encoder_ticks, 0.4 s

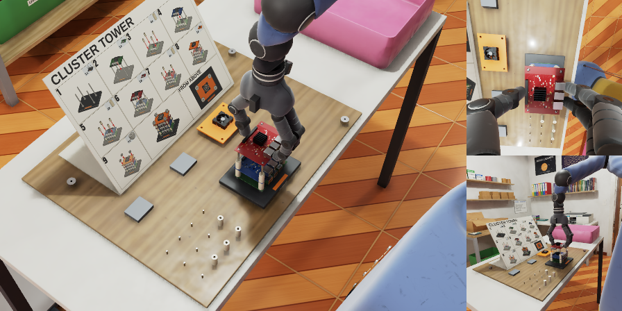R joints 125 26 -112 131 -65 20 -6, 545 -46 135, 0 1 -100, -94 -33 0, 69, tips 0 -46 177, 15 45 178, -15 45 178. Torso joints 553. Camera -79 463 1088, 51 -35 -78, -57 -82 0
3465,2348,776,3539,1306,2270,1975,69,0,-46,177,15,45,178,-15,45,178,553

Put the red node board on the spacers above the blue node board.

3461,2348,775,3539,1307,2265,1975,54,0,-40,176,15,39,178,-15,39,178,553
